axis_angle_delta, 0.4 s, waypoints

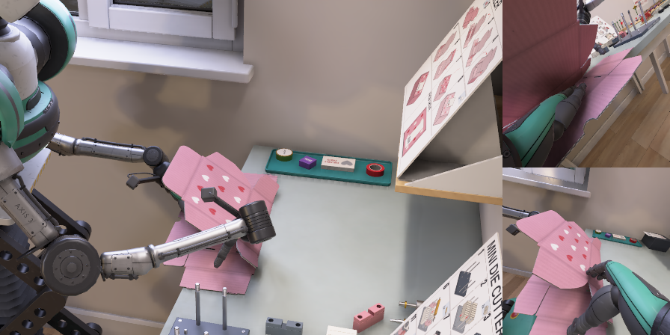R 464 -28 847, -40 26 -88, 35 93 11, 96, tips 15 -12 123, 21 102 125, 4 106 125, -13 107 122, -28 105 102. L 397 123 753, 25 -29 -92, -75 55 -38, 30, tips 55 -104 74, 27 -143 97, 4 -153 102, -18 -145 97, -40 -123 85. Base. Camera 504 -1256 1704, 0 88 -48, 100 1 2

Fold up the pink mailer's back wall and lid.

right position: 0.0 0.5 0.8; rotation: 0.27 0.71 -0.65 22.7; gripper: 9.6; thumb: 0.0 0.0 0.0; index: 0.0 -1.1 0.2; middle: 0.0 0.0 0.0; ring: 0.0 0.0 0.0; little: 0.0 0.0 0.0
left position: -0.2 0.1 -0.8; rotation: 0.23 0.97 -0.01 2.5; gripper: 2.7; index: 0.0 0.0 0.0; middle: -0.1 0.5 0.5; ring: -0.1 0.9 0.9; little: 0.0 0.0 0.1
